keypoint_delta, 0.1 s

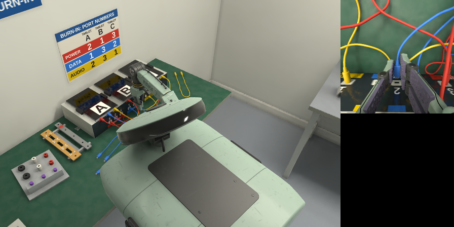R -162 1073 1245, 0 100 -1, -60 -1 -80, 12. Base. Camera 1125, 1 67 74, 100 -1 0

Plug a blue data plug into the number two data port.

R496500503494500491508500510 B500500500
